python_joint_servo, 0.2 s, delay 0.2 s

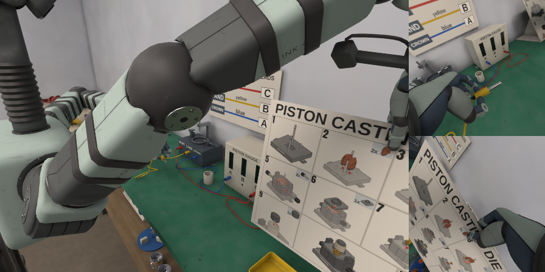R joints 157 37 4 33 65 -77 -107, 462 -541 446, 7 1 -100, 96 25 7, 0, tips 13 32 104, 19 43 106, 4 40 103, -11 39 101. L joints 106 63 80 139 51 21 -13, 420 113 151, -2 -47 -88, -100 7 -1, 3, tips 15 -27 90, 17 -48 92, 6 -38 52, -9 -37 46. Torso joints 742. Base. Camera 75 -608 570, 56 74 -38, 79 -61 0
right.servo_j([2.738, 0.650, 0.075, 0.572, 1.130, -1.337, -1.871])
right.gripper.move(0.000)
right.move_thumb(0.013, 0.032, 0.104)
right.move_index(0.019, 0.043, 0.106)
right.move_middle(0.004, 0.040, 0.103)
right.move_ring(-0.011, 0.039, 0.101)
left.servo_j([1.857, 1.107, 1.394, 2.434, 0.898, 0.364, -0.230])
left.gripper.move(0.003)
left.move_thumb(0.015, -0.027, 0.090)
left.move_index(0.017, -0.048, 0.092)
left.move_middle(0.006, -0.038, 0.052)
left.move_ring(-0.009, -0.037, 0.046)
torso.move(0.742)
base.move(0.000, 0.000, 0.000)

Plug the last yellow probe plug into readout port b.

right.servo_j([2.735, 0.654, 0.069, 0.567, 1.121, -1.344, -1.869])
right.move_thumb(0.017, 0.071, 0.077)
right.move_index(0.014, 0.021, 0.094)
right.move_middle(0.005, 0.026, 0.093)
right.move_ring(-0.010, 0.036, 0.100)
left.servo_j([1.859, 1.098, 1.395, 2.435, 0.902, 0.368, -0.220])
left.gripper.move(0.000)
left.move_thumb(0.017, -0.035, 0.087)
left.move_index(0.017, -0.040, 0.087)
left.move_middle(0.006, -0.038, 0.053)
left.move_ring(-0.009, -0.036, 0.047)
base.move(0.000, 0.001, 0.000)
